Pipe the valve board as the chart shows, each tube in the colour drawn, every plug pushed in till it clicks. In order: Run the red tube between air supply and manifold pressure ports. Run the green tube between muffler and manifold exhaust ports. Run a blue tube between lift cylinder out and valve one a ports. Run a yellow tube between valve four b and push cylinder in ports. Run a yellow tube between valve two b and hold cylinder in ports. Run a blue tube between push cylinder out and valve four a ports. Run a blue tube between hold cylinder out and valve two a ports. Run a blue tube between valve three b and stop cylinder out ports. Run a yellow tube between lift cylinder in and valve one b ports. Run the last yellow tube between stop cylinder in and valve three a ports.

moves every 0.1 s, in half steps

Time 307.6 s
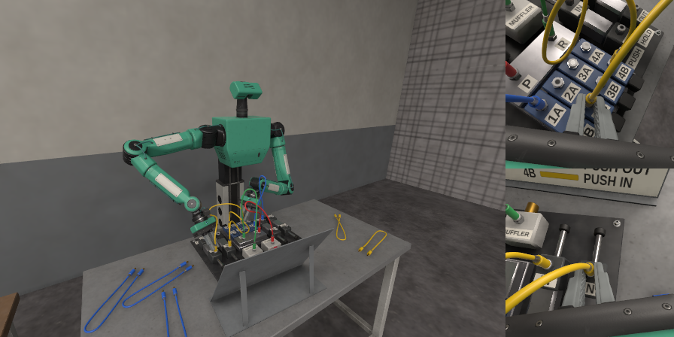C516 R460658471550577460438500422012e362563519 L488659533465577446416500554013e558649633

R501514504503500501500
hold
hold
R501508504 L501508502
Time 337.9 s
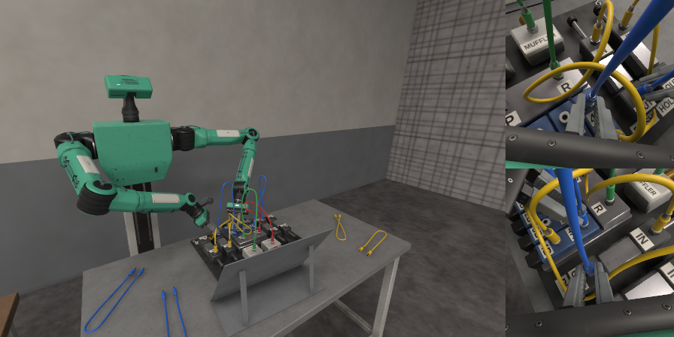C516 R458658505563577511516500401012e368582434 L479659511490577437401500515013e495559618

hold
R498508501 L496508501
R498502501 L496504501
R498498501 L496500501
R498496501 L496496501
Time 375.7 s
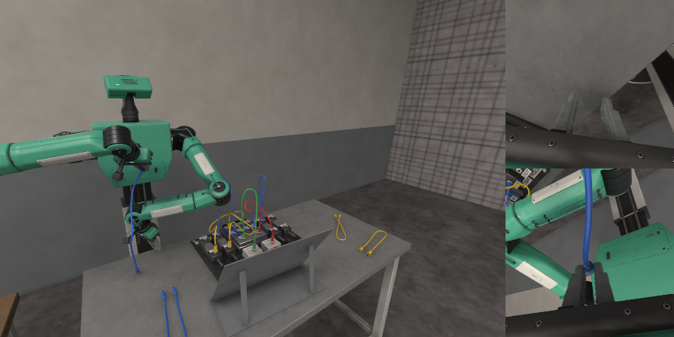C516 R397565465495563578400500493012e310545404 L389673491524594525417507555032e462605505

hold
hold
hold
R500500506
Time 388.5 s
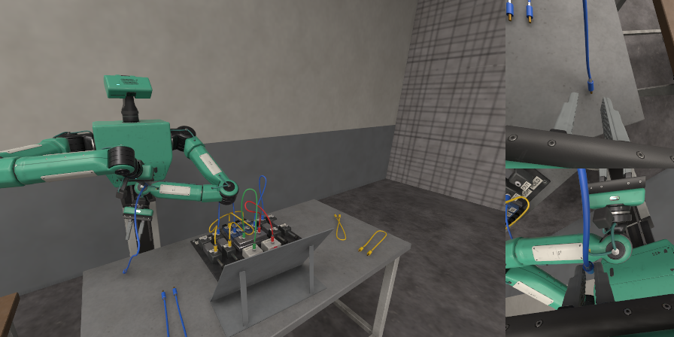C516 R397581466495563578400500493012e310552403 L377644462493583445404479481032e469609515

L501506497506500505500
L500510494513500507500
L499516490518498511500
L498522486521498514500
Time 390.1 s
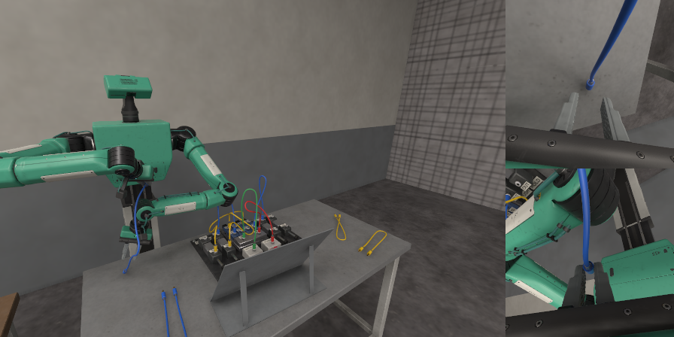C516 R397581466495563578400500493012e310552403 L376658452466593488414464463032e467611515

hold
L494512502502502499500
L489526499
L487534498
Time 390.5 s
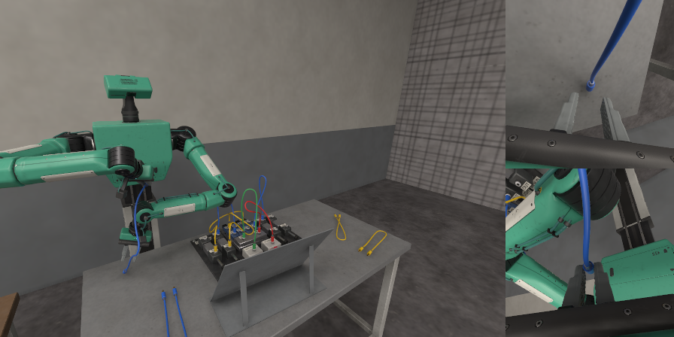C516 R397581466495563578400500493012e310552403 L375661452466594490414465464032e466612515

L486534496501500502500e486510496
L487536498
L487534500
L487530500
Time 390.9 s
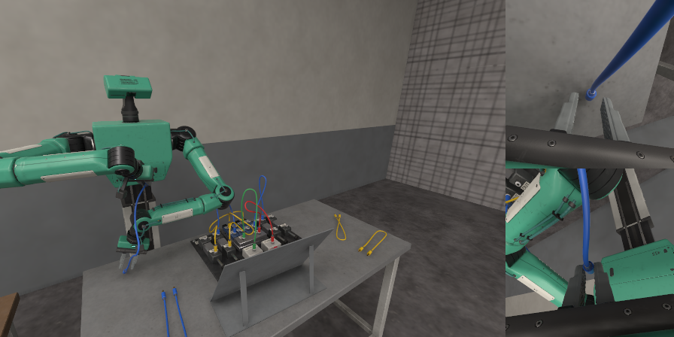C516 R397581466495563578400500493012e310552403 L372669451466593490414464463032e463615515

L489524499
L494514500
hold
hold
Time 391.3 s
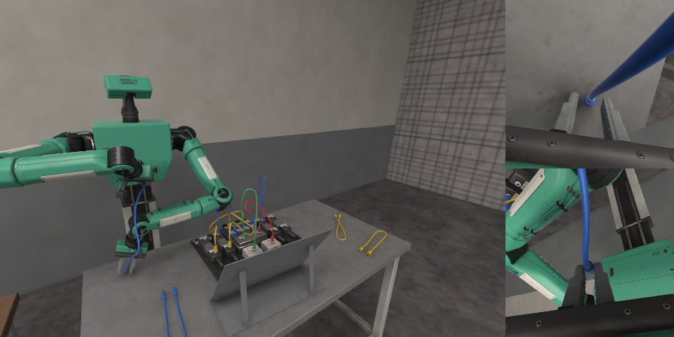C516 R397581466495563578400500493012e310552403 L371673451466593490414464463032e461617515

hold
hold
L501498502500500500468
hold
hold
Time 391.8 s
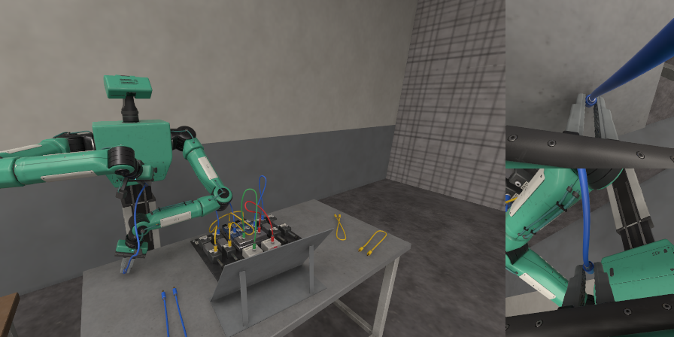C516 R397581466495563578400500493012e310552403 L371672451466593490414464463013e461617515

hold
hold
hold
R494496506497498497500 L516484503500502492500
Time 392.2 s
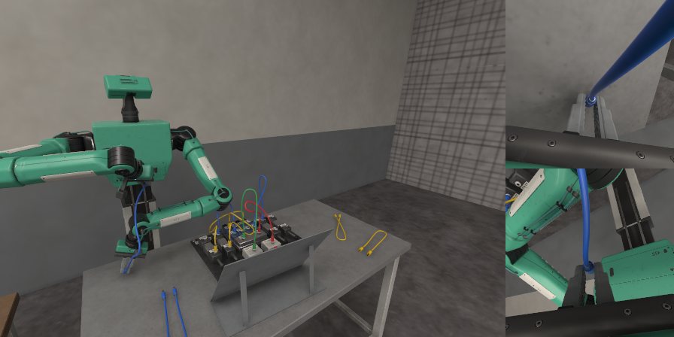C516 R397581466495563577400501493012e310552403 L371672451466594490414465464013e461617515

R488494508495494491500 L535466504502504485500
R482494510491490486500e487488500 L554448504502504480500
R478494511490488482500 L568436504502504479500
R477492513487486479500 L578428503498504480500
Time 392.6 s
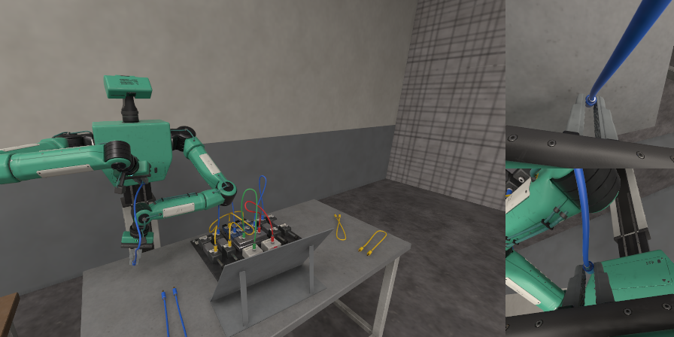C516 R393580467497568573402511485012e306550403 L384661451480598492408478466013e467609512

R478492515487484477500 L583426503496504480500e550436499
R483496518485484478500 L585426503497504482500
R488504521485484479500 L585428503499504484500
R495510525485484479500 L585428505497504484500
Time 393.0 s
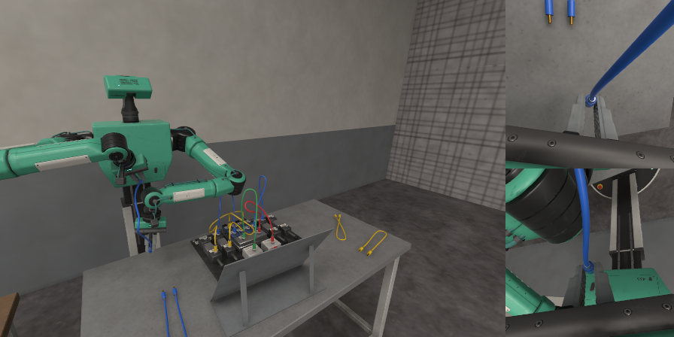C516 R389580471501576565407525471012e303549403 L402645451492599490405489469013e478596514

R502514527483482478500 L586430507497504484500
R507518529481482481500 L588432508497504484500
R510520531481484481500e526492502 L589434510496502487500
R513522529481484481500e526486502 L590436514496502487500
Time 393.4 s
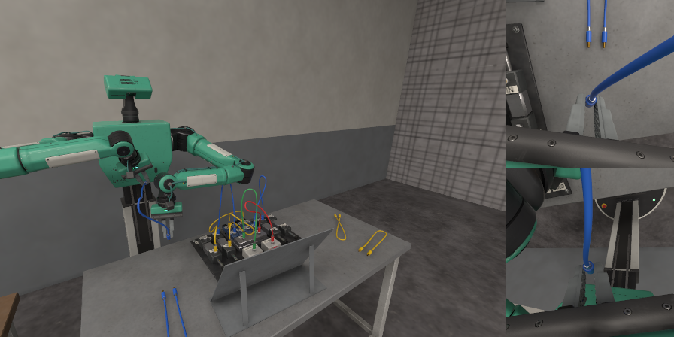C516 R391584477505584554417533456012e307548403 L421631452502599486404498472013e488584520

R515522529479484481500e532492502 L589438516496504487500
R517524526479484481500e535496504 L591438516496504487500
R520526525479484481500e537494505 L591438518496502489500
R522528523480484483500e540494506 L589440524496502489500
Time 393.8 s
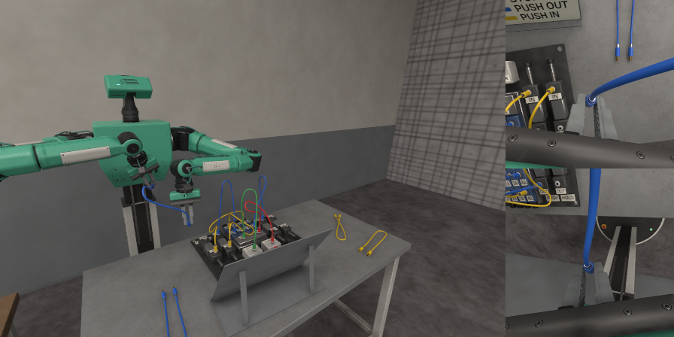C516 R396590482511590541428536441012e315545404 L441617456510598483404506474013e496574532

R524528522478484484500 L585440530495502489500
R527530521478484482500 L582444541493502490500
R529532520478484482500 L578448555493500490500e530462589
R531532520478484484500 L573452565493500492500
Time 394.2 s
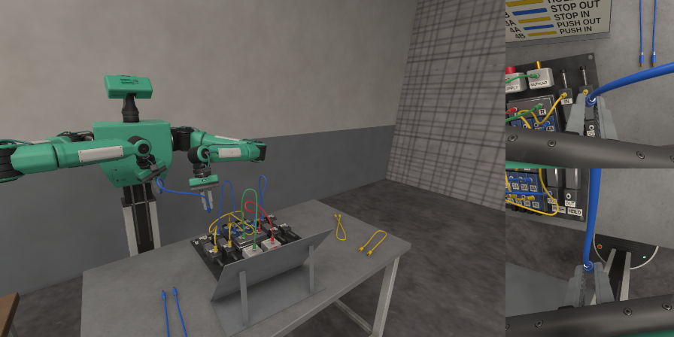C516 R402597486518594528440533427012e325544406 L459606466517596478404512475013e504565549

R533534517478486484500 L564456572492500494500
R534536515478486482500 L562458577492500494500
R536538514478484482500 L561460580492500494500
R538540515478484482500 L559468582492500494500
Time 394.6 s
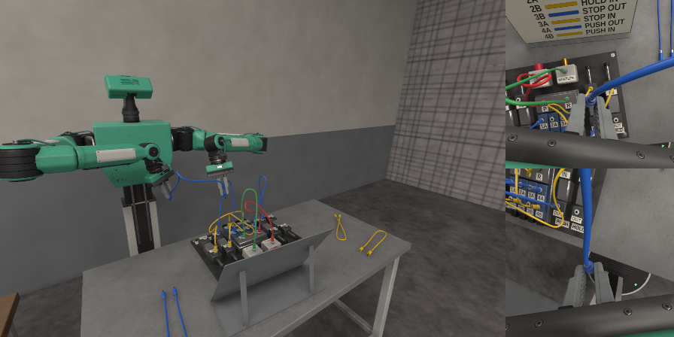C516 R411606489527595515453527416012e336544409 L473597482521593471404514474013e506561574

R542542514478486482500 L559476582490500495500
R542544512478486482500 L558486585490498495500
R544546513478484482500e551510522 L555496590490498495500
R546548513479484481500 L551504591488500495500
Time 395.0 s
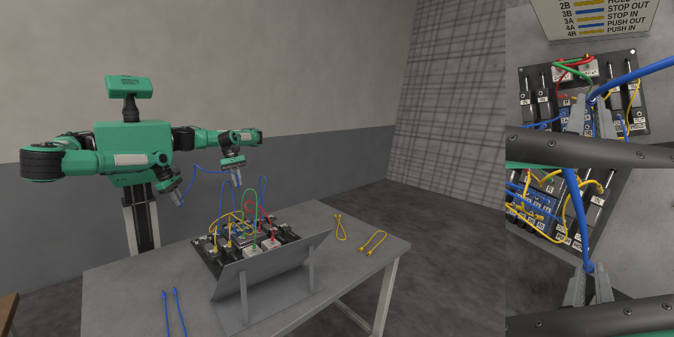C516 R421616492539592503466517407012e348546414 L486596501525590464405515473013e501557605

R548548514481484481500 L549514589489500497500
R549550516481482481500 L545528584489500499500
R553554515481482481500 L538544576487500500500
R555556514483482480500 L527568559484502503500e433472586
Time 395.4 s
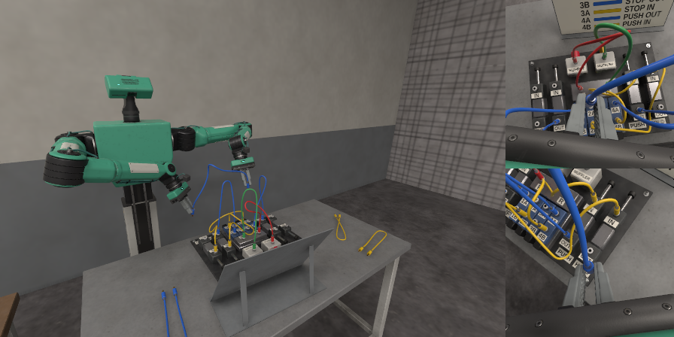C516 R433627495551586496481507402012e358552420 L496604519525586456405513471013e485550633

R555554514486480481500 L514586539483502505500e453484557
R549556510488480481500 L502596518483502505500
R542558506490482482500 L492600502483502507500
R524562503495488489500 L488604495486502509500
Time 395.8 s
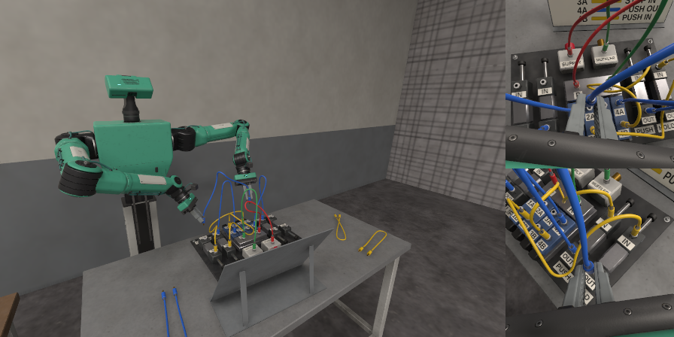C516 R444640497562578497495500400012e364562425 L497625522520581445404505472013e479548639

R507562502 L488602495485502507500
R498550501 L489596497489502505500
R496534501 L490586501495502504500
R496518501 L494568500
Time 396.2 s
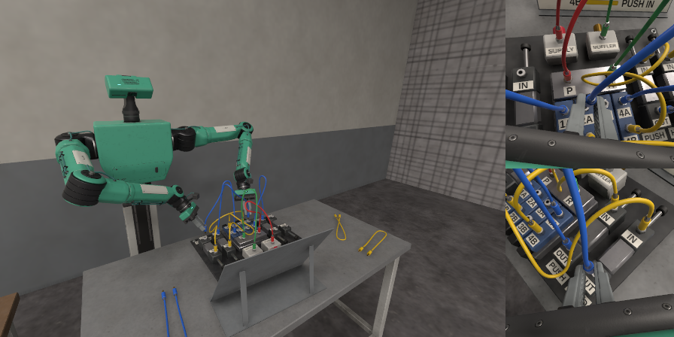C516 R444650497562578497496500400012e364570427 L495646522517578440404500473013e485551633

L496548499
L496522499
hold
L496498501
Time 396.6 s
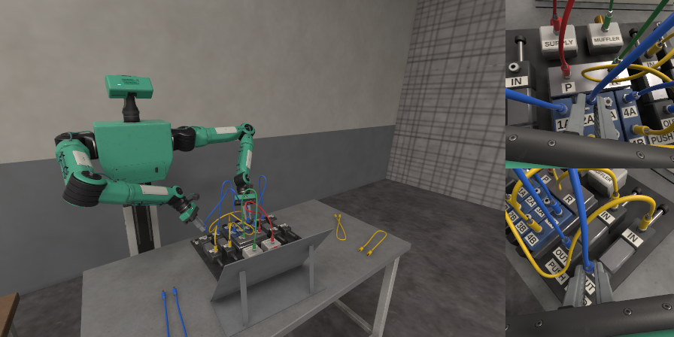C516 R444651497562578497496500400012e364571427 L495650521517578440404500473013e487553630

R496498499499500498500
hold
R498498501
hold
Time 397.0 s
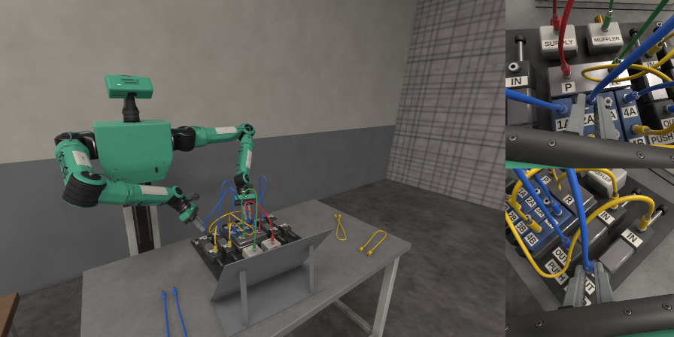C516 R444650497563578497496500400012e364571427 L495651521517578440404500473013e487553630

hold
R496498499
L496496499
R496498499
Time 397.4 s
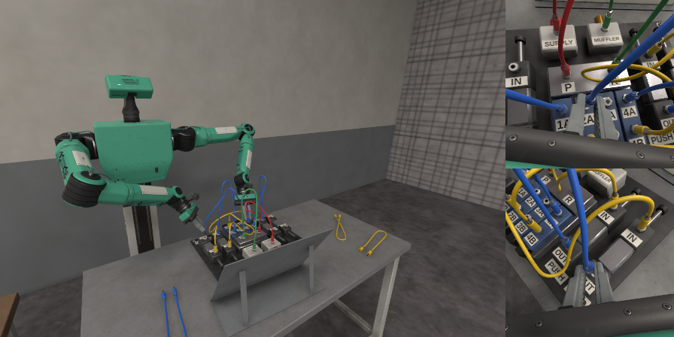C516 R444650497563578497496500400012e364571426 L495650521517578440404500473013e487553630

hold
L496498501
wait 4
R497510497 L498512501
R496520493 L501524502
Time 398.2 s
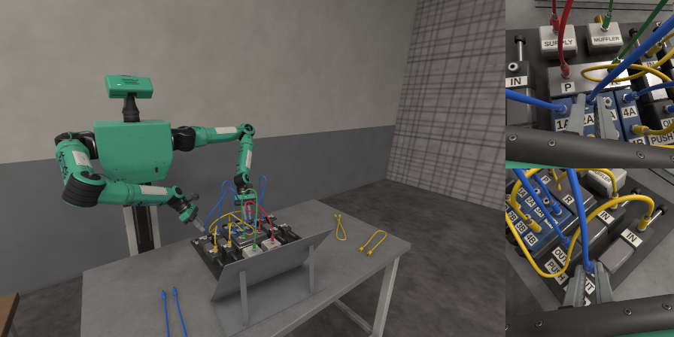C516 R444651497563578497496500400012e364572426 L495652521517578440404500473013e488554629

R496520495 L500524500
R497516497 L500518500
R496514499 L498514501
R496512501 L496512501
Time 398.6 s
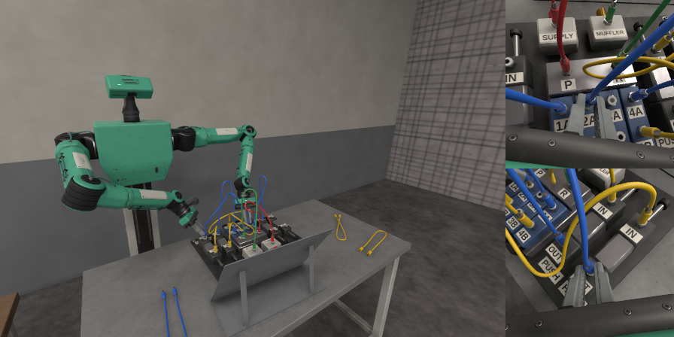C516 R444656496563578497496500400012e363575427 L496656521517578440404500473013e489555627

R496508501 L496510501
L498510501500500500500
R498504501
hold
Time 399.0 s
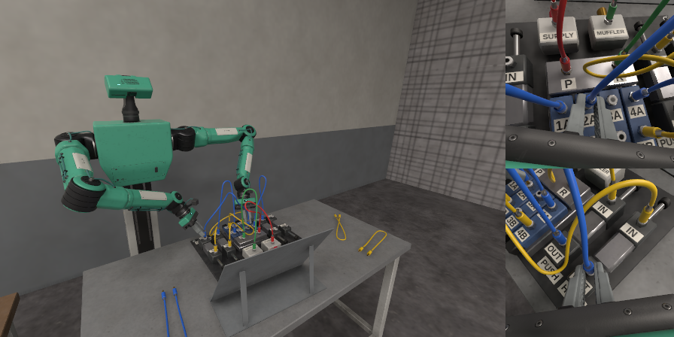C516 R444657496563577497496500400012e363576427 L496657522517578440404500473013e490556627

hold
hold
R498504501 L498508501
R498508501 L498514501
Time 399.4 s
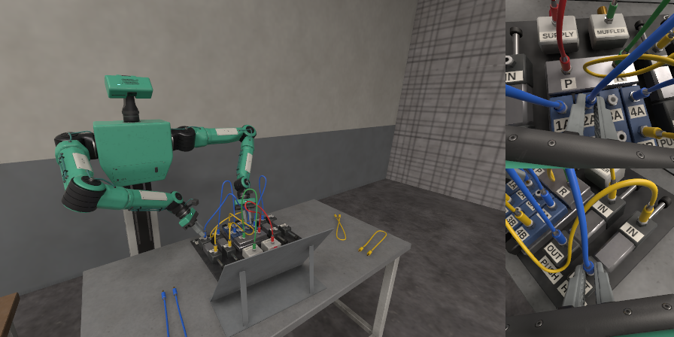C516 R444657496563577497496500400012e363576427 L496657522517578440404500473013e490556626

R498514501 L498518501
R498516501 L498518501
R498518501 L498520501
R498520501 L498522501
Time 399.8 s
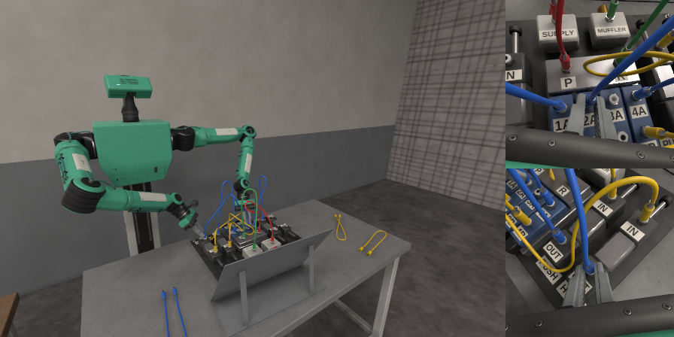C516 R444658496564577497496499400012e363578427 L496659522518578439404501473013e491556625

hold
hold
hold
R498508501 L498508501
R498502501 L498504501
